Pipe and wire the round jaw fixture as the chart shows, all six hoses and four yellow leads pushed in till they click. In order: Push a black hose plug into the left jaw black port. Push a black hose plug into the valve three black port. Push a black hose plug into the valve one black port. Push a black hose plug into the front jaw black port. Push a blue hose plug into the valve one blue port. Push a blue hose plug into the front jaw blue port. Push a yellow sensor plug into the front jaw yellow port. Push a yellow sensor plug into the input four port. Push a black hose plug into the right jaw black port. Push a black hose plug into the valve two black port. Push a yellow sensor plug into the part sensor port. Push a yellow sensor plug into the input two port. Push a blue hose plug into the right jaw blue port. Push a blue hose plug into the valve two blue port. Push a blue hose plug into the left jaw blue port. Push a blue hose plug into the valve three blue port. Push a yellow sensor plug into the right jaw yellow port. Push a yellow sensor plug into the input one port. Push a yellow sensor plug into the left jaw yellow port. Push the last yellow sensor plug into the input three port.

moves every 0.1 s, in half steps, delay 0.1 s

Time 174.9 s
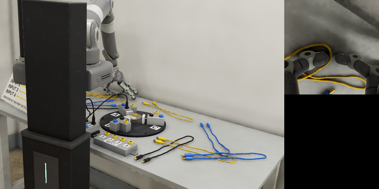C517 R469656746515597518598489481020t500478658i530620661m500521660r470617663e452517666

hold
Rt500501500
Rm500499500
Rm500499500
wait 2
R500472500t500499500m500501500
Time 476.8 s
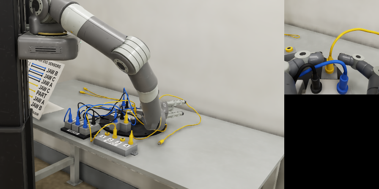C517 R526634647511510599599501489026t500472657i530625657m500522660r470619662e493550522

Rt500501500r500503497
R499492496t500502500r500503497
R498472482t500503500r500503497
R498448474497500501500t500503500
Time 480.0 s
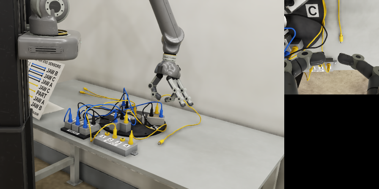C517 R528613604491598485576497435022t500476658i530625657m500522660r470624657e484460609

R501518485497498501500
R502538469493494502500
R497560453490484503500
R496574444488478504500
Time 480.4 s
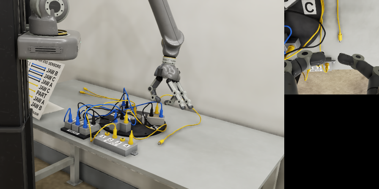C517 R528619599490598481579496438022t500476658i530625657m500522660r470624657e488467611

R506582447489480509500
R518584460490486511500
R516576478494494506500
R506562494497498501500
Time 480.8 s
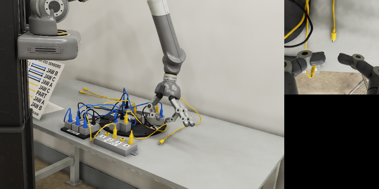C517 R530637589486595472586498449022t500476658i530625657m500522660r470624657e496484612

R500534500
hold
hold
hold
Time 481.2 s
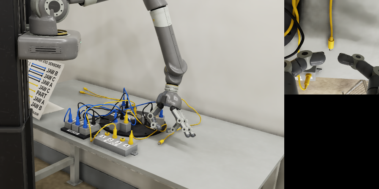C517 R530643589486595471586497450022t500476658i530625657m500522660r470624657e497488613

R500520500
R502542501
R502552501
R502550501
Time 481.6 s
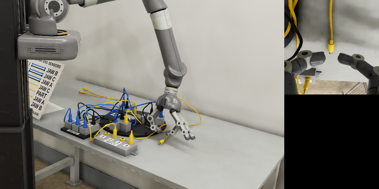C517 R530649589486595471586497450022t500476658i530625657m500522660r470624657e499495613

R500538500
R500524500
R500512500
Ri500499501
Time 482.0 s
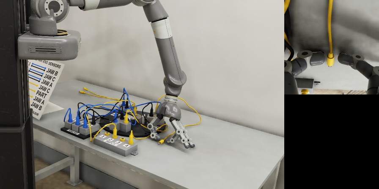C517 R531656589486595471586497450022t500477657i530625656m500522660r470624657e500501614

Rt500504501i500499501m500495500
R500504500
Rm500495500
Rt500503501m500495500
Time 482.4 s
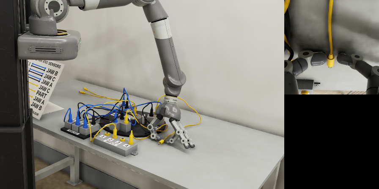C517 R530656589487595471586497450015t500480657i530625656m500518660r470624657e500500614

Rm500495500
Rt500503501m500495500
Rt500499500m500499499
Rt500505497i500497502m500489494r500497503
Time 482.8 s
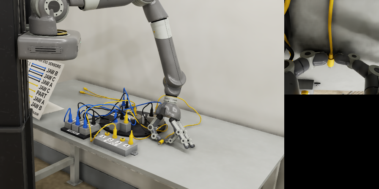C517 R530656589487595472586497450009t500482658i530625656m500514660r470624657e500500614

Rt500512493i500494505m500479487r500493506
Rt500516491i500492507m500474482
Rt500516491i500493506m500475483r500492506
Ri500493506r500492506
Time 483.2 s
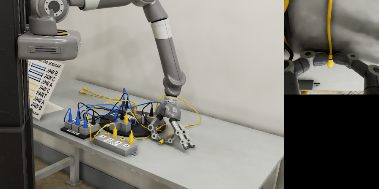C517 R531657589487595471586496450007t500482657i530624657m500512659r470618662e500501614

Rt500516491i500493506m500474483r500492506
Rt500517491i500493506r500492505
Rr500492505
R496486499501498504500t500517490i500493506m500473482r500492505
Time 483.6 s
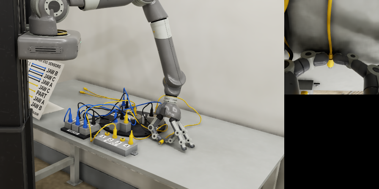C517 R531656589488595471586496450006t500483657i530623658m500512660r470609669e500500614

R494456494505494504500t500517490i500493506r500492505
R491432482513484505500t500516491i500492506m500474483r500493504
R488422466523472508500t500513492i500492506m500478486
R487434453530464510500t500515491i500492506m500476484
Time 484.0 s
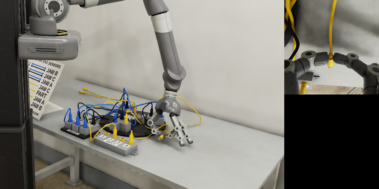C517 R529646587488596477591501458006t500483658i530614666m500512660r470600674e500485604

R484454448533458514500t500517490i500492505m500473482r500498501e515440365
R481468451535460514500i500496503m500472480e509462376
R478470461535464516500t500517489e504472379
R471466469538466518500i500498501e498480377
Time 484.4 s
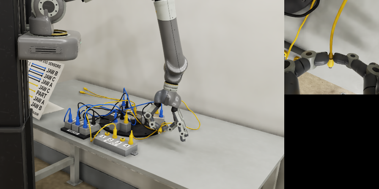C517 R525636577483599497598516489006t500483658i530607671m500512661r470598675e502475576

R464460475543468517500i500500499e490484376
R458452486547474518500e483488371
R454446499548478519500i500497501e478496374
R451442508550482520500i500493504e474504385
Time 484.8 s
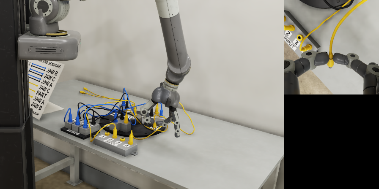C517 R517626573469593522594527519006t500483658i530606671m500512661r470598676e498471550

R448438516552486520500i500492505e474512398
R442438522553490523500i500493503e477522407
R436442526553494525500
R426454529553498523500
